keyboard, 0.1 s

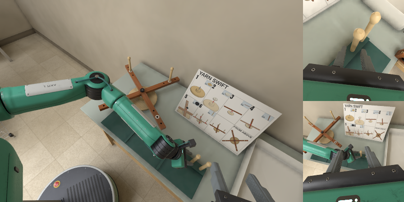R 163 287 35, 24 64 73, 95 0 -30, 56. L 204 685 157, 68 73 -4, -6 0 -100, 36. Base. Camera 779, 3 82 58, 100 -4 0

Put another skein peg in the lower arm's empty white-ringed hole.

L> d7 f3
